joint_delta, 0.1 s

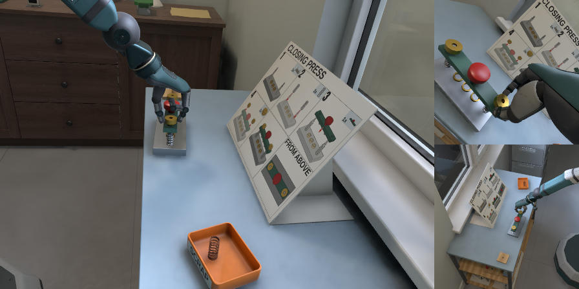R joints 15 28 107 8 0, 629 -133 99, 0 0 -100, 97 -25 0, 16, tips 15 24 125, 15 67 125, 6 44 70. Torso joints 485. Camera 287 -837 502, 49 71 -51, 85 -51 10

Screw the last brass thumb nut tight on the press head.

R500500500501500504t495498500i505503500m500500500
